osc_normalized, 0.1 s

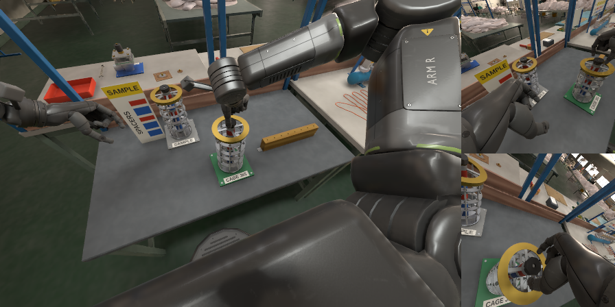R 449 -174 309, 0 -1 -100, 84 -54 0, 34, tips 12 13 124, 16 81 125, 6 43 69, -10 41 60, -22 41 54. L 483 183 341, -25 -44 -86, -87 50 0, 28, tips 15 -17 124, 15 -77 125, 6 -44 74, -10 -40 66, -22 -39 60. Base. Head -21 54. Camera 66 -25 682, 53 -21 -82, -36 -93 1

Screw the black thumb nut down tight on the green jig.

[-0.012, -0.056, 0.059, 0.000, 0.000, 0.000, 0.34, 0.000, 0.000, 0.000, 0.000, 0.000, 0.000, 0.000, 0.001, 0.007, 0.000, 0.000, 0.000, 0.007, -0.009, 0.013, 0.000, 0.000, 0.000, 0.000, 0.000, 0.000, 0.41, 0.000, 0.000, 0.000, 0.000, 0.000, 0.000, 0.000, 0.000, 0.000, 0.000, 0.000, 0.000, 0.000, 0.000, 0.000, 0.000, 0.000, 0.000, 0.000, 0.000]
